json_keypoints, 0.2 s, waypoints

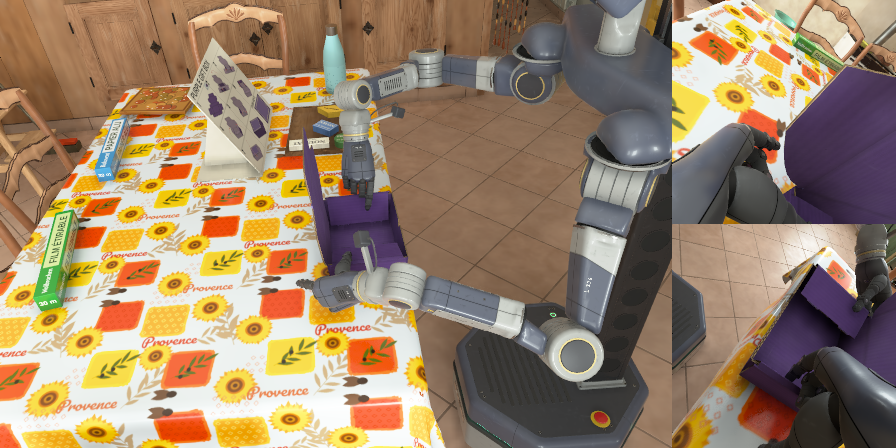R 495 -128 827, 1 -24 -97, -2 97 -24, 51, tips 15 3 125, 14 93 125, 6 44 74, -10 40 66, -21 40 59. L 600 132 818, 18 -90 -40, -92 -30 25, 71, tips 22 11 123, 15 -106 124, 6 -44 75, -10 -40 67, -21 -39 60. Base. Camera 536 952 1593, 3 -78 -62, -100 3 -8
{"right": {"points": [493.7, -99.9, 943.7, 495.4, -162.7, 835.5, 494.3, -94.2, 818.7], "thumb": [15.3, 2.7, 124.5], "index": [14.1, 93.0, 125.1], "middle": [6.3, 43.7, 74.2], "ring": [-9.6, 39.8, 66.3], "little": [-21.0, 39.5, 59.0]}, "left": {"points": [578.8, 240.5, 865.5, 558.6, 119.1, 829.2, 642.2, 145.9, 806.4], "thumb": [21.6, 11.0, 122.7], "index": [15.4, -105.7, 123.7], "middle": [6.0, -43.7, 74.7], "ring": [-10.0, -39.9, 66.6], "little": [-21.1, -38.7, 60.1]}, "base": [0.0, 0.0, 0.000]}

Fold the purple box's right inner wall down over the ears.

{"right": {"points": [493.9, -101.9, 941.2, 495.4, -164.6, 833.6, 494.1, -100.3, 816.7], "thumb": [15.3, 2.8, 124.6], "index": [14.9, 85.4, 126.0], "middle": [6.3, 43.4, 73.8], "ring": [-9.7, 39.5, 66.8], "little": [-20.9, 39.5, 59.1]}, "left": {"points": [580.0, 242.1, 861.6, 561.0, 121.7, 823.3, 641.9, 147.6, 802.0], "thumb": [13.3, 8.1, 123.0], "index": [15.6, -105.1, 124.5], "middle": [5.8, -43.8, 74.6], "ring": [-9.8, -39.7, 66.9], "little": [-21.3, -38.7, 60.7]}, "base": [-0.2, 0.0, 0.000]}
